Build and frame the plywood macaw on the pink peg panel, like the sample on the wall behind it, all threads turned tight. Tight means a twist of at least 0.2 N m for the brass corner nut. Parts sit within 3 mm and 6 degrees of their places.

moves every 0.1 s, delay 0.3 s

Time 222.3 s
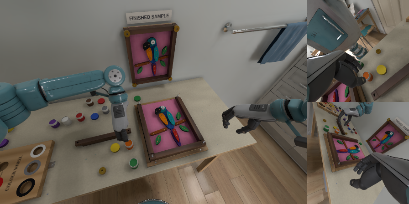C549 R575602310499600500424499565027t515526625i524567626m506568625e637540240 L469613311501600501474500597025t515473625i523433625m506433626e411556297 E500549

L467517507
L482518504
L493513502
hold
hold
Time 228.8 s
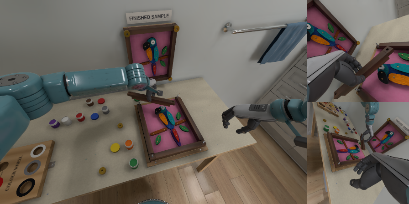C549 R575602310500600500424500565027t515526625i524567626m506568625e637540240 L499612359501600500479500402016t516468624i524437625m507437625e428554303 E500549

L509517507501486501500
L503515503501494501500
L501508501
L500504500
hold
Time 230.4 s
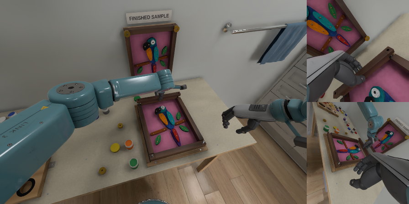C549 R575602310500600500424500565027t515526625i524567626m506568625e637540240 L509621367502600502525501403016t515468624i524437625m507437624e454559301 E500549

hold
hold
L500500501
L500501501499500500500
L500503501
L500506501
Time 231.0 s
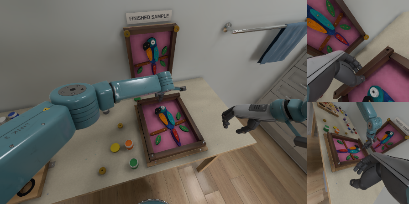C549 R575602310500600500424500565027t515526625i524567626m506568625e637540240 L509623367502600502525501403016t515469624i524437625m507437624e455560301 E500549

L500508500
L500508499
L500507500
L500505500
L500503500
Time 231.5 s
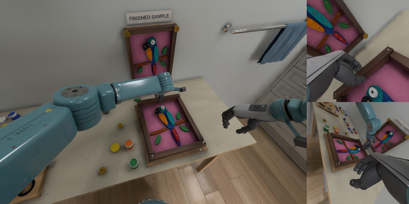C549 R575602310500600500424500565027t515526625i524567626m506568625e637540240 L509625368502600501525500403016t515469624i524438625m507438624e456561301 E500549

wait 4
L499501500
hold
hold
Lt501494499i499503499m500502500
Lt500498500i500501500m500501500
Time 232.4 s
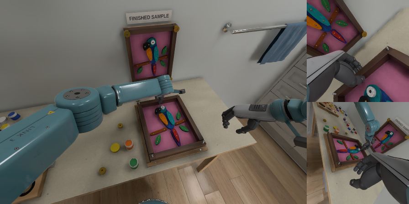C549 R575602310500600500424500565027t515526625i524567626m506568625e637540240 L509627368502600501525501403016t515469624i524438625m507438624e456562300 E500549

Lt500501500i500499500m500499500
Lt500501500i500499500
Lt500502500i500498500m500498500
Lt500502500i500498500m500498500
Li500498500
Li500498500
Lt500501500m500499500
L501496500
L500490499m500499501
L500483500
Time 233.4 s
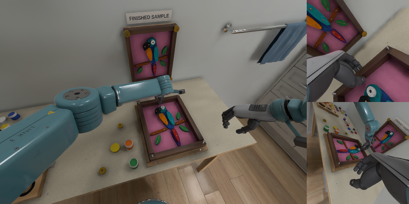C549 R575602310500600500424500565027t515526625i524567626m506568625e637540240 L509628368502600501525501403023t515472624i524434625m507435625e456562300 E500549

L500478500e493487505
L500473500e493484506
L500473500e493485505
L500482500e496490503
hold
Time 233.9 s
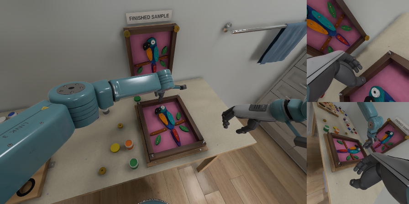C549 R575602310500600500424500565027t515526625i524567626m506568625e637540240 L509620367502600501525501403024t515473624i524434626m507434626e454559301 E500549

hold
L500500500
L498500499t500502500i500498500m500498500
L489500493500496500500t500505500i500495500m500495500
L476500485500491500500
L464500477500487500500
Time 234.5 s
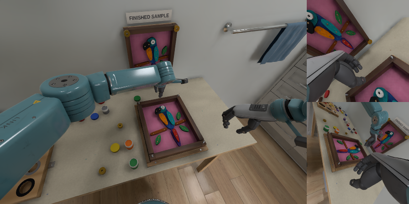C549 R575602310500600500424500565027t515526625i524567626m506568625e637540240 L509613367502600501525501403024t515473624i524434626m507434626e453554303 E500549

L457500473500485500500
L454501471499484500500e459502497
L453501470499483500500e460501495
L452501470499483501500e462502493
L452501470499483501500e463504491
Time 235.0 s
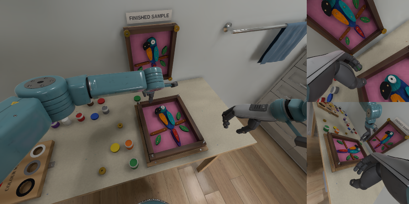C549 R575602310499600500424499565027t515526625i524567626m506568625e637540240 L493613357502600502543501410034t515477624i524429626m507429626e438556303 E500549

L453500470499483500500e464504488
L453500470499483500500e465504486
L453500470499483501500e466497486
L453501470499483501500e467487488
L453501471499483501500e468476489
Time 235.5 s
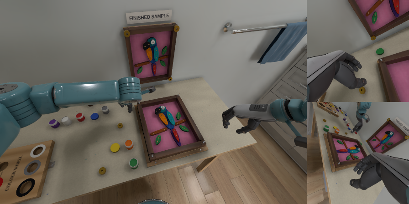C549 R575602310499600500424499565027t515526625i524567626m506568625e637540240 L468613341502600502568500427034t515477624i524429626m507429626e418558299 E500549

L452500470499482500500e468480485
L453500470499482500500e467490479
L453501470499483500500e468497475
L453501470499483500500e467498471
L453500470499483501500e468496469
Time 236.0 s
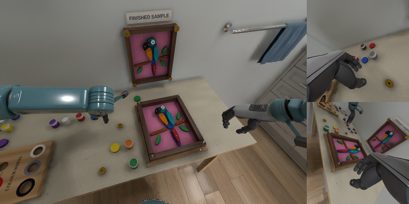C549 R575602310500600500424500565027t515526625i524567626m506568625e637540240 L443613326501600502587500452034t515478624i524429626m507429626e399551292 E500549

L453500471499483501500
L454500471499483500500
L454500471499483500500
L453500471499484500500
L453501470499484500500
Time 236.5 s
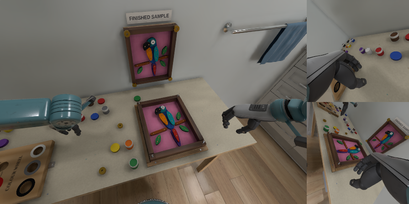C549 R575602310499600500424499565027t515526625i524567626m506568625e637540240 L418614310500600502598500481034t515478624i524429626m507429626e382549276 E500549

L454500470500483501500
L454500471500483501500
L454500471499483500500
L453500471499483500500
L453500471500484500500
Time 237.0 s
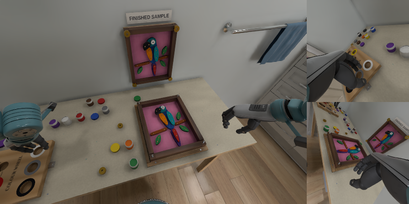C549 R575602310499600500424499565027t515526625i524567626m506568625e637540240 L394614294500600501599500511034t515478624i524429626m507429626e369545252 E500549

L453500471500484500500
L454500470500483500500
L454500470500483501500
L454500471499484501500e503495473
L454500471499484500500
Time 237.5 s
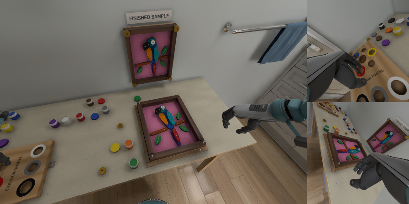C549 R575602310500600500424499565027t515526625i524567626m506568625e637540240 L369614279501600501591499541034t515478624i524429626m507429626e366539229 E500549

L454500471500483500500
L453500470500483500500
L453500471500484500500
L454501471500484501500
L454502471500484501500e500503498
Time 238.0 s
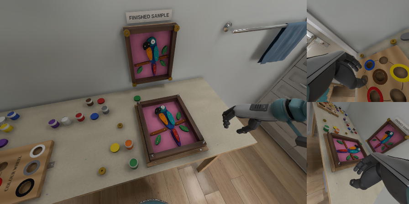C549 R575602310500600500424500565027t515526625i524567626m506568625e637540239 L344613263501600500575499567034t515478624i524429626m507429626e367535215 E500549

L455508471500484501500e498506505
L460515474500485500500e497507512
L472521483500490500500
L485522492500495501500
L494514497
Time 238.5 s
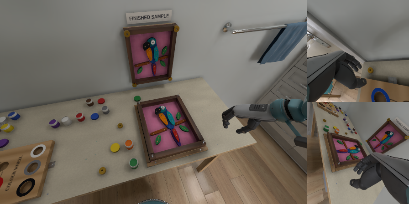C549 R575602310500600500424499565027t515526625i524567626m506568625e637540240 L320616248501600501552499586034t515478624i524429626m507429626e368536213 E500549

hold
hold
hold
hold
L501513500499499500500
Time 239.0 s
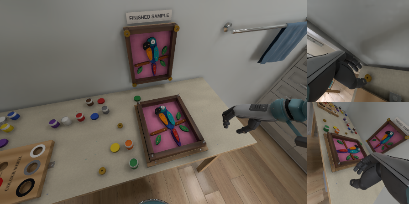C549 R575602310500600500424500565027t515526625i524567626m506568625e637540240 L314623244500600501546499589034t515478624i524429626m507429626e366538219 E500549

L502525500
L501526501
L500519500
L500513500
L500508500
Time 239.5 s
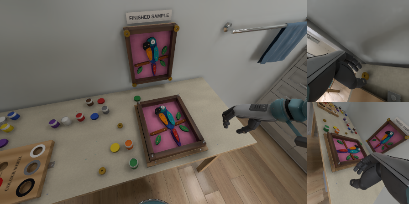C549 R575602310500600500424500565027t515526625i524567626m506568625e637540239 L315630244500600500545500589034t515478624i524429626m507429626e366539222 E500549

hold
L500501499
hold
hold
Lt500496500i500503500m500503500
Lt500494500i500505500m500505500
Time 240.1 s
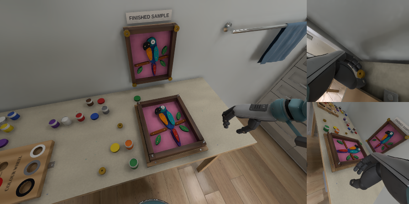C549 R575602310500600500424500565027t515526625i524567626m506568625e637540240 L314635244500600500545500589034t515478624i524429625m507429625e366541227 E500549

Li500506500m500505500
Lt500495500i500506500m500506500
Lt500495500
Lt500496499i500502499m500502499
Lt501492498i499503499m499503499
Lt501489497i499505498m499504498
hold
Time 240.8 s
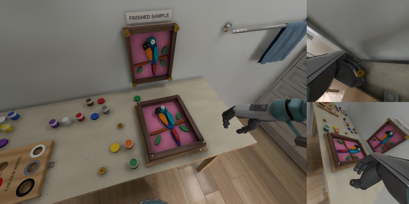C549 R575602310500600500424500565027t515526625i524567626m506568625e637540239 L314634244500600500545500589021t515472625i524436626m507436626e366541226 E500549

L500498500i499506498m500505498
L500496500i499505499
L500492500
L500488501m500504499
L500481501
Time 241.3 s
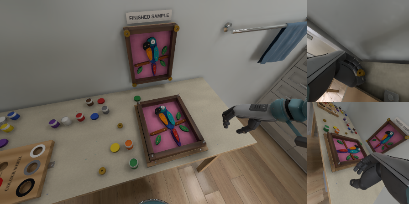C549 R575602310500600500424500565027t515526625i524567626m506568625e637540239 L315634244500600500545500589019t515470624i524437625m506437625e366541226 E500549

L500477500
L500484500
hold
L500500500
hold
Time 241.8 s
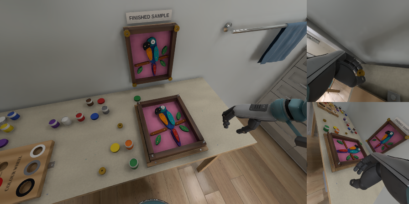C549 R575602310500600500424500565027t515526625i524567626m506568625e637540239 L315627244500600500545500589019t515470624i523436625m506437625e366538221 E500549

L501498500
L503487501500502500500
L507476504500505500500
L518473513500513500500e504495477
L531476522500521500500
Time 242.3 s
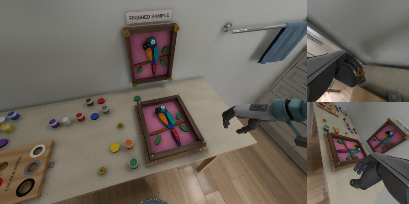C549 R575602310500600500424500565027t515526625i524567626m506568625e637540240 L315625244500600500545500589019t515470624i523436625m506437625e366538220 E500549

L539485527500526500500t499491497
L542493529500529500500
L544499530500530500500
L544500530500530500500
L544501530500530499500
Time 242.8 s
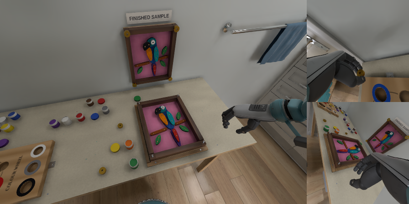C549 R575602310500600500424500565027t515526625i524567626m506568625e637540240 L326614252499600500568501573019t515470624i523436625m506437625e368535210 E500549

L544500530500530499500
L544500530500529499500
L544501530500529499500e497505510
L543501530500530499500
L543500530500530500500
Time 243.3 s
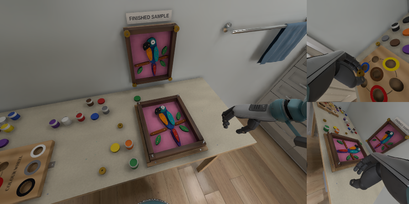C549 R575602310500600500424500565027t515526625i524567626m506568625e637540240 L349613268499600500596501527019t514470624i523437625m506437625e368533210 E500549

L543500530500529500500t502491498
L544500530500529499500
L543500530500530499500
L543500530501530500500
L543500530501530500500
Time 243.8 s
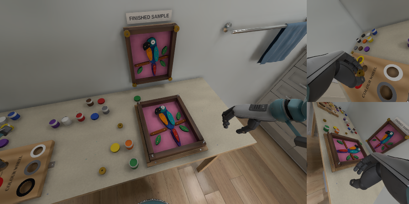C549 R575602310500600500424500565027t515526625i524567626m506568625e637540240 L373613284499600500596501473019t514470624i523437625m506437625e367535218 E500549

L544500530500530499500
L543500530500529499500
L543500529500529499500
L543500530500530499500
L543500530501530500500
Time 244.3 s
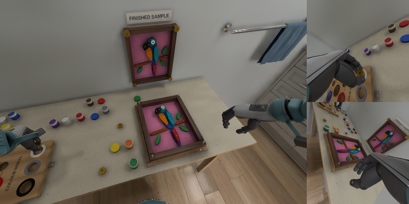C549 R575602310500600500424500565027t515526625i524567626m506568625e637540240 L396613300499600500568501427019t515470624i523437625m506437625e366540231 E500549

L543500530501530500500
L544500530500530499500e509505534
L544500530500529499500
L543499530501529499500
L543500529500530499500
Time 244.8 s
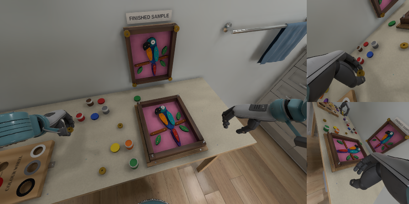C549 R575602310500600500424500565027t515526625i524567626m506568625e637540240 L419614316500600501520501402019t515470624i523437625m506437625e368546247 E500549

L543500530500530500500
L543500530500530500500
L543500530501530499500
L543500530501530499500
L543500530500530500500
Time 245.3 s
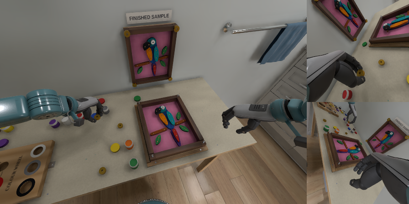C549 R575602310500600500424500565027t515526625i524567626m506568625e637540240 L442614332501600500466500406019t515470624i523437625m506437625e376548267 E500549

L543500530500530500500
L543500530501530500500
L542502529501529500500
L539505527500527500500
L529510519500520499500t500491498m500505498
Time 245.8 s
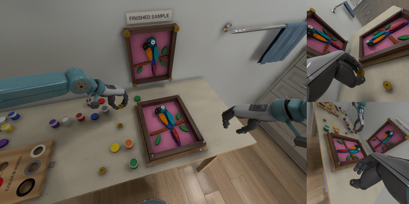C549 R575602310500600500424500565027t515526625i524567626m506568625e637540240 L465614348501600499422500437019t515470624i523437625m506437625e393548287 E500549

L516514510501512499500
L505511505
L501507502
hold
hold
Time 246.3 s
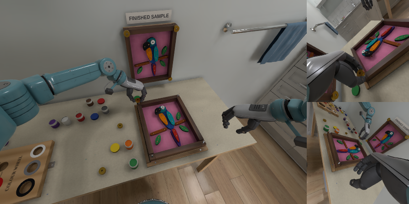C549 R575602310500600500424500565027t515526625i524567626m506568625e637540240 L482618359501600499404501473019t515471624i523437625m506437625e417556299 E500549

hold
hold
hold
L499499502500501501500
L499498503
L500501502
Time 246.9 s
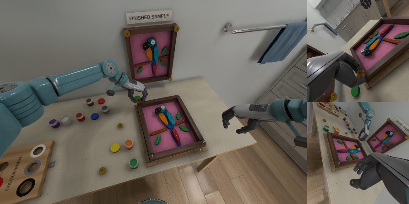C549 R575602310500600500424500565027t515526625i524567626m506568625e637540240 L483620359501600499403501474019t514471624i523437625m506437625e418557299 E500549

L499505501e501499500
L499508500
L500508500
hold
hold
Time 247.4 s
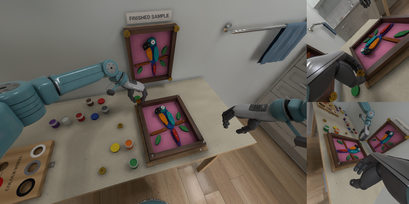C549 R575602310500600500424500565027t515526625i524567626m506568625e637540240 L482621360501600499403500475019t514471624i523437625m506437625e419557300 E500549

hold
hold
L500493500
L500486500
L500488500
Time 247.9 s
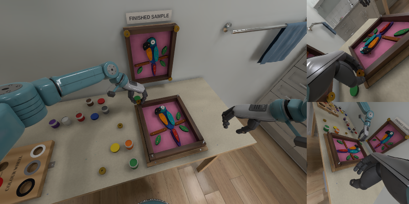C549 R575602310500600500424500565027t515526625i524567626m506568625e637540240 L482622360501600499403500475019t514471624i523437625m506437625e420558300 E500549

L500495500
hold
hold
hold
L501502499504499504500
L502505499507499507500
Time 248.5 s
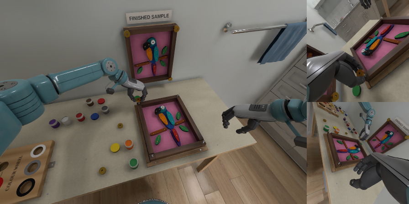C549 R575602310500600500424500565027t515526625i524567626m506568625e637540240 L482618360500600499403500475019t514471624i523437625m506437625e419556300 E500549

L501506499506499505500
L500507500
L500508500
L500508500
L500505500
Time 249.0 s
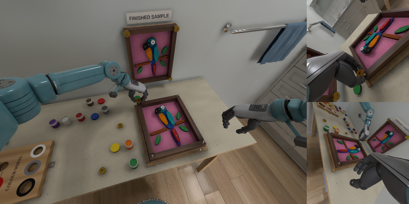C549 R575602310500600500424500565027t515526625i524567626m506568625e637540240 L482620360494600507404496473019t514471624i523437625m506437625e418555300 E500549

L500502500
L500501500t501494499i500504499m500502499
hold
R498500501t500498500i500502500m500502501 Lt501496499i500503499
R487501502500499500500t500496500i500504500m500504501 Lt500498500i499501500m500501500
R475503505 Lt499500500i499499500m500499500
R462504508500498500500m500502500 Lt500501500i500498500
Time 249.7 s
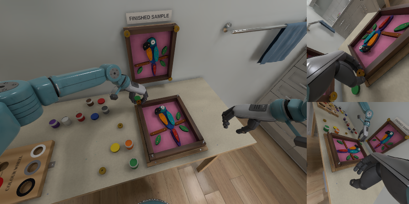C549 R575602310500600500424500565027t515526625i524567626m506568625e637540240 L482623360494600507404496473019t515471624i524437625m506437625e418556300 E500549

R453504509500497500500 L500500500t500501500i500498500m500498500
R449504509500497500500 L500495500t500502500i500497500m500497500
R449504510500497500500 L499488499499500499500t500504500i500495500m500496500
R449505510500497500500e474501549 L495479496499499499500m500496500
R449505510501497500500e470502547 L489474491499498499500t501502500i500498500m500497500
